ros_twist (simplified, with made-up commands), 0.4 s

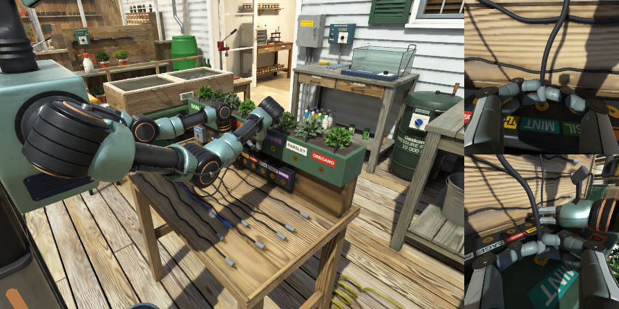R 680 15 173, 16 64 -75, -3 77 64, 5, tips 0 -13 130, 12 8 131, -12 10 132. L 679 116 50, 14 -10 -98, 3 99 -9, 5, tips 0 12 130, 12 -9 131, -12 -10 132. Base. Camera 28 -704 629, 55 69 -47, 77 -63 -3

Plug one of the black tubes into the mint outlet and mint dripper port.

right_twist: {linear: {x: 0.003, y: -0.001, z: -0.003}, angular: {x: -0.01, y: -0.01, z: 0.01}}
right_gripper: {position: 0.000}
right_thumb: {thumb_x: 0.000, thumb_y: 0.000, thumb_z: 0.000}
right_index: {index_x: 0.000, index_y: 0.000, index_z: 0.000}
right_middle: {middle_x: 0.000, middle_y: 0.000, middle_z: 0.000}
left_twist: {linear: {x: 0.003, y: 0.000, z: -0.002}, angular: {x: 0.00, y: 0.00, z: 0.00}}
left_gripper: {position: 0.000}
left_thumb: {thumb_x: 0.000, thumb_y: -0.013, thumb_z: -0.015}
left_index: {index_x: 0.000, index_y: 0.012, index_z: -0.012}
left_middle: {middle_x: 0.000, middle_y: 0.013, middle_z: -0.013}
cmd_vel: {linear: {x: -0.001, y: 0.000}, angular: {z: 0.000}}
